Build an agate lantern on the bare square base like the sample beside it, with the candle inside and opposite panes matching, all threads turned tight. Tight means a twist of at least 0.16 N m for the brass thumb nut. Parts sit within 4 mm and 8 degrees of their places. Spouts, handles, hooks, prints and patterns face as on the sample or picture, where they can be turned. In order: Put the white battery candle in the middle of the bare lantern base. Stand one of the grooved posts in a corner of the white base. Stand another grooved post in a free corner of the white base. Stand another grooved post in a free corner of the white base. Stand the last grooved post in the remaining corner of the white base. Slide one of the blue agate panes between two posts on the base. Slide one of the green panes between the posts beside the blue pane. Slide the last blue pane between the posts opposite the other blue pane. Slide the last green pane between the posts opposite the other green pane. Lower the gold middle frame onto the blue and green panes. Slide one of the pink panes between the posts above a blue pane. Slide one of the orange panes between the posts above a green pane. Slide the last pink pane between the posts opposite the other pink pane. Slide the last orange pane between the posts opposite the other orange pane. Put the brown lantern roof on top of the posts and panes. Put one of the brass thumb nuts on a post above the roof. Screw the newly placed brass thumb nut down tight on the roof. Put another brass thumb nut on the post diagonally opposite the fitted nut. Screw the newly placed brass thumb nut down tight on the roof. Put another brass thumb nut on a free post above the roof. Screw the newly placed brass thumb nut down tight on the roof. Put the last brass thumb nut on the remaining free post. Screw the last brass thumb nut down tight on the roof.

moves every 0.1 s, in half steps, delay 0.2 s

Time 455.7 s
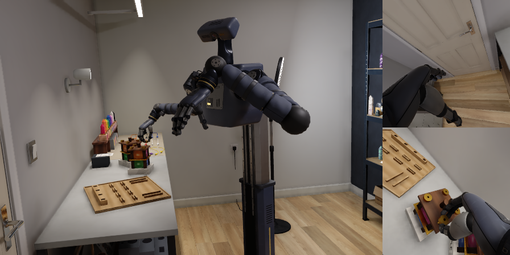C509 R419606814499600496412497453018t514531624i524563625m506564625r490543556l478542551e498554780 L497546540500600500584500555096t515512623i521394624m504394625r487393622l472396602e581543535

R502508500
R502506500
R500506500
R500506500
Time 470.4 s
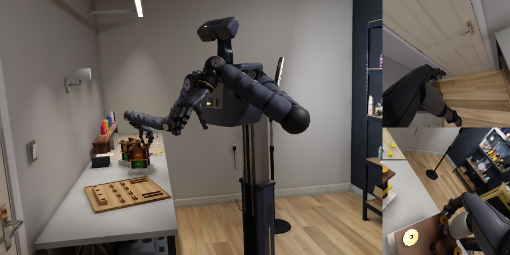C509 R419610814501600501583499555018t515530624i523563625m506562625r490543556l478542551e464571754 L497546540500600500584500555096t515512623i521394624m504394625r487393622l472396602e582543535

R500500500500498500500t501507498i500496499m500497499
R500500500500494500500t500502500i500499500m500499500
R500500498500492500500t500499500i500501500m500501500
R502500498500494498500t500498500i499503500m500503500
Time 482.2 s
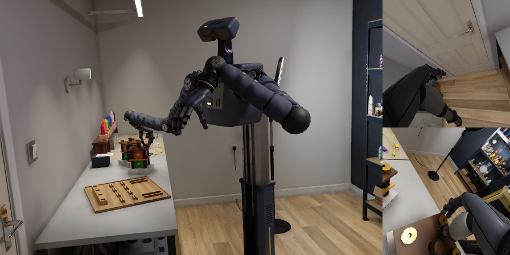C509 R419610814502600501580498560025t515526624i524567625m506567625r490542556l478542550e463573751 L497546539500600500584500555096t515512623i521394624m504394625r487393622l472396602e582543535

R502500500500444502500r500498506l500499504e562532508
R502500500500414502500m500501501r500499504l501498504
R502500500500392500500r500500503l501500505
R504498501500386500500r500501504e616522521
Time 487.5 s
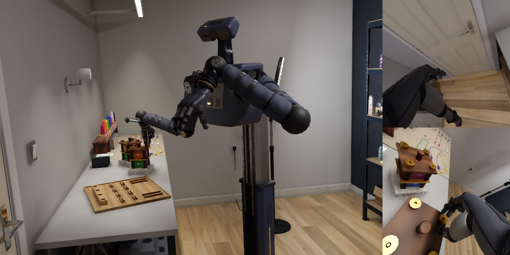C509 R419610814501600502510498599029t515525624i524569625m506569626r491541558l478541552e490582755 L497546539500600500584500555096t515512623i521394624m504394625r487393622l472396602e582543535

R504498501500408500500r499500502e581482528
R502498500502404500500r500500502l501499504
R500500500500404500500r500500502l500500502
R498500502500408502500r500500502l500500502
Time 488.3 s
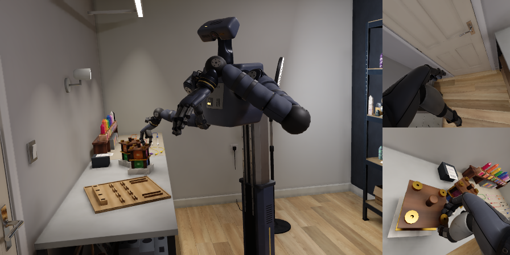C509 R419610814500600501409499541029t515525624i524569625m506569626r490541564l479539560e513570769 L497545540500600500584500555096t515512623i521394624m504394625r487393622l472396602e582543535

hold
hold
R500500502t500504500i500496500m500495499
R500500502498500500500t500505500i500495500m500494499
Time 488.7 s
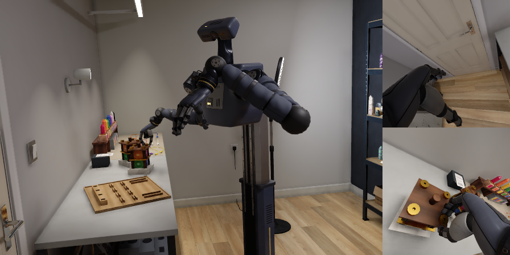C509 R419610814498600501405498532029t515525624i524569625m506569626r490541566l479539560e513569770 L497546539500600500584500555096t515512623i521394624m504394625r487393622l472396602e582543535

Rt500505500i500495500
R500500500t500504500i500495500m500495500
Rt500501500i500499500m501500500
Rt501510497i499495498m500496498r500500499l500500499
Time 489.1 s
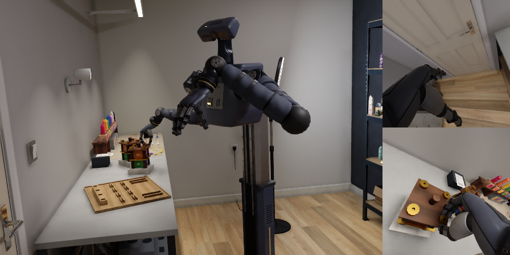C509 R419610814498600500405498532020t515529625i524564626m506564625r490541566l479539560e512569770 L497546540500600500584500555096t515512623i521394624m504394625r487393622l472396602e582543535

Rt502519493i498491497m500492496r500500497l500500497
R502500500500502500500t502525491i498488496m499488495l501500497
R500500500500516500500t502523491r500500497
R500500500500532500500i498487496m499488495r500500497l501501497
R502500498500548500500
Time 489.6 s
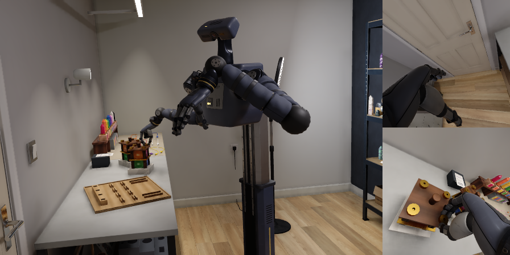C509 R419610814498600500407498536017t515532624i524563625m506564625r490541563l479539557e512570769 L497546540500600500584500555096t515512623i521394624m504394625r487393622l472396602e582543535

R502500498500558498500r500500497
R500500500500562498500r500500497l500500498
R500502500500562500500
R502502500500562500500
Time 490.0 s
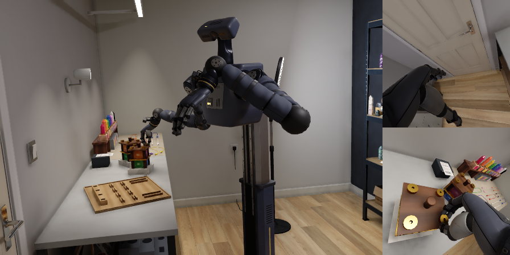C509 R419610814499600501429499570016t514532624i523563625m506564625r490541559l479540554e510575764 L497546539500600500584500555096t515512623i521394624m504394625r487393622l472396602e582543535

R502502500500562500500r499501498l500501498
R502502500500562498500
R502502500500562498500t506522492i498489496
R502502500498564498500
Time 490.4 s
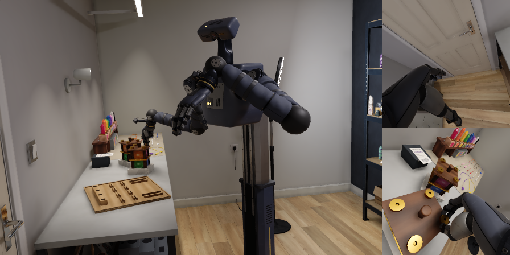C509 R419610814499600501468498595016t512532623i524562625m506564625r490541557l479541552e501581759 L497546539500600500584500555096t515512623i521394624m504394625r487393622l472396602e582543535

R502502500498562500500t509522492r500502499l500501499
R502502500500552500500e453498492
R502502498500540498500
R502502498500522498500t512522492m500487495
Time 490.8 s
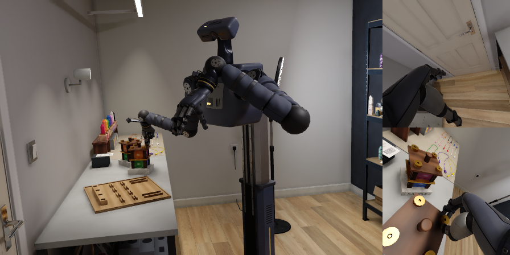C509 R419610814499600502512499599015t510533623i524561625m506564625r490543556l478542551e489582756 L497546539500600500584500555096t515512623i521394624m504394625r487393622l472396602e582543535

hold
R504502499498502500500
Rt514522492
hold
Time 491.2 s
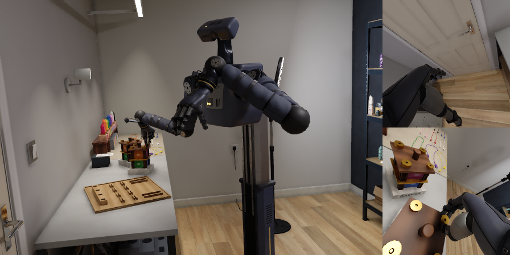C509 R419610814500600502522498597015t510533623i524561625m507564625r490543556l478542551e486581755 L497546540500600500584500555096t515512623i521394624m504394625r487393622l472396602e582543535

Rt508513496i498494498m499492497
Rt500501500i500499500m500499500
Rt499499500i500501500m500501500
Rt500497500i500503500m500503500
Rt501496500i499504500m500503500
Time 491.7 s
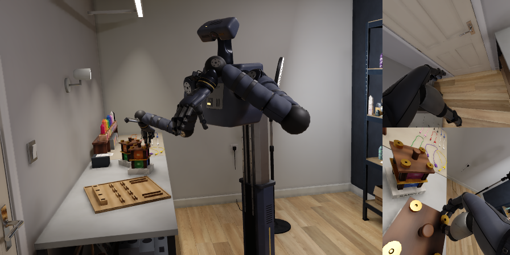C509 R419610814500600502523499597017t509531623i525562625m506565625r490543556l478542551e486581755 L497546539500600500584500555096t515512623i521394624m504394625r487393622l472396602e582543535

R502502500t502493500i500506500m500505500r500499502l500499501
Rt503494501i499506500r500498504l500498504
Rt504496501i499505500m500502500r500497505l501497504
Ri499502501r500499506l501499505
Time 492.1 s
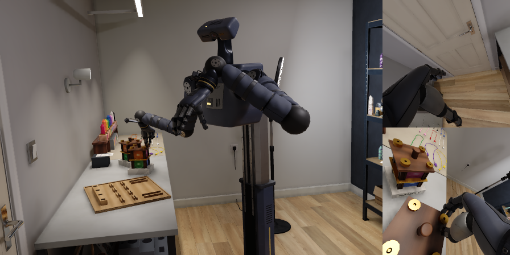C509 R420611814500600501523499597029t511525623i525568625m506570625r490542558l478541552e486581755 L497546540500600500584500555096t515512623i521394624m504394625r487393622l472396602e582543535

Rt502499500
Rr500500504l500500503
Rt501500500l500499502
Rr500500502l500500502
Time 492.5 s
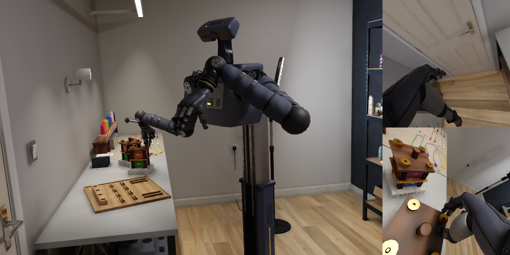C509 R420611814500600501522499597032t514523624i524570626m506570625r490541564l478539557e486581755 L497546539500600500584500555096t515512623i521394624m504394625r487393622l472396602e582543535

hold
Rr500500501l501500501
hold
hold
R498500500
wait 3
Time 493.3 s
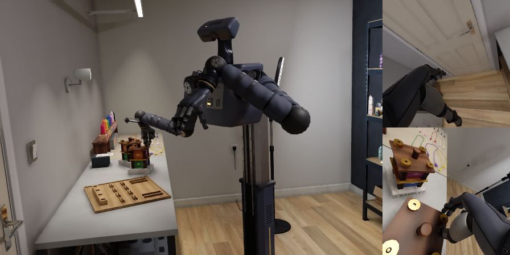C509 R419611814500600501522499597032t515524624i524570626m506570625r490540566l479539559e485581755 L497546539500600500584500555096t515512623i521394624m504394625r487393622l472396602e582543535

R500486500t500496500i500504500m500504500
R500470500
R504456497
R509448489
R521446474
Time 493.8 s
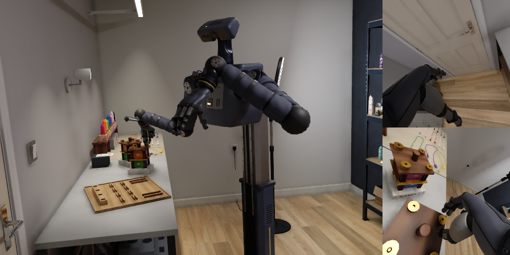C509 R419606814500600501522499597038t514521624i524574626m506574625r490540566l479539559e485580756 L497546539500600500584500555096t515512623i521394624m504394625r487393622l472396602e582543535

R531450460
R534462456e527508497
R531474462
R521492474
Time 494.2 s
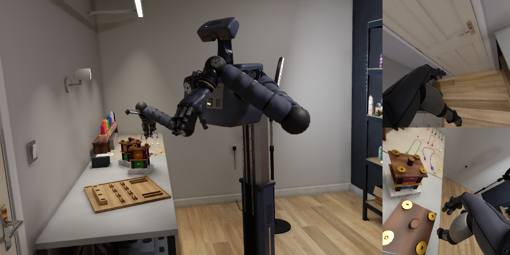C509 R424595807500600501522499597040t514520624i524574626m506574625r490540566l479539559e489581756 L497546539500600500584500555096t515512623i521394624m504394625r487393622l472396602e582543535

R512506485
R505506493
hold
R500500500
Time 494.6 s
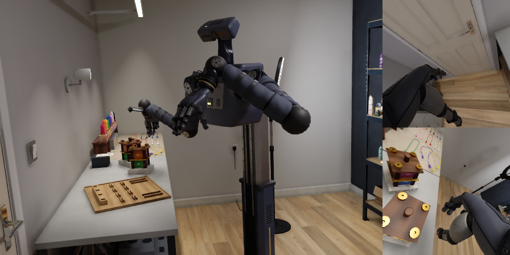C509 R429594802500600501522499597040t514520624i524574626m506574625r490540566l479539559e491583755 L497546539500600500584500555096t515512623i521394624m504394625r487393622l472396602e582543535

hold
hold
hold
hold
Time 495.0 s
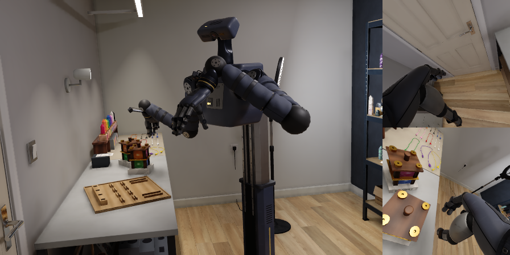C509 R429594802500600501522499597040t514520624i524574626m506574625r490540566l479539559e491583755 L497546539500600500584500555096t515512623i521394624m504394625r487393622l472396602e582543535

hold
hold
hold
hold
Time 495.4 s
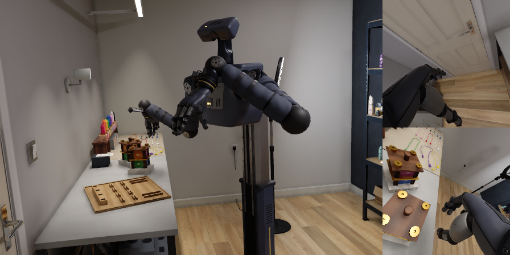C509 R429594802500600501522499597040t514520624i524574626m506574625r490540566l479539559e491583755 L497546539500600500584500555096t515512623i521394624m504394625r487393622l472396602e582543535

done
